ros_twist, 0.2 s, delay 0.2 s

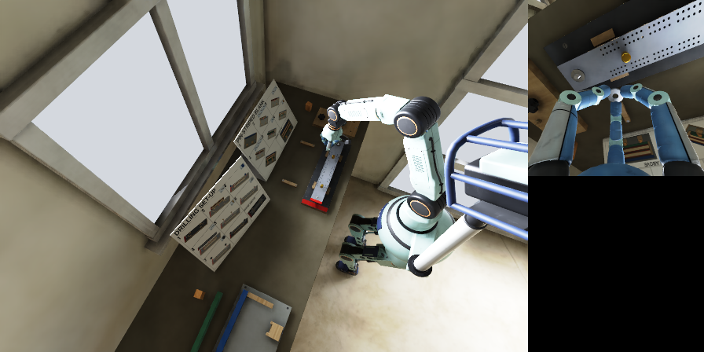R 414 -191 91, -1 0 -100, 78 62 -1, 17, tips 0 -18 146, 14 8 146, -14 8 146. Base. Camera 343 646 1238, 23 -42 -88, -90 -43 -3

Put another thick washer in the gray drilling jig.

twist: {linear: {x: -0.037, y: 0.226, z: -0.001}, angular: {x: -0.02, y: 0.01, z: 0.19}}
gripper: {position: 0.002}
thumb: {thumb_x: 0.000, thumb_y: 0.000, thumb_z: 0.000}
index: {index_x: 0.000, index_y: 0.000, index_z: 0.000}
middle: {middle_x: 0.000, middle_y: 0.000, middle_z: 0.000}
cmd_vel: {linear: {x: 0.000, y: 0.000}, angular: {z: 0.00}}
